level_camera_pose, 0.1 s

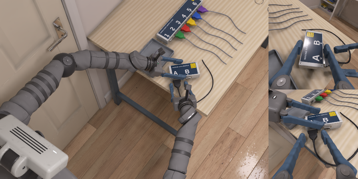R 110 1545 812, -11 50 86, 99 1 12, 51. L 123 1542 902, 86 50 10, 12 0 -99, 69. Camera 1588, -6 89 46, 100 6 0
R528886453489550586599501512051 L531885475586550510512500401069

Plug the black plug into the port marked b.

R527890457489550586599500512051 L531885475586550510512500401059
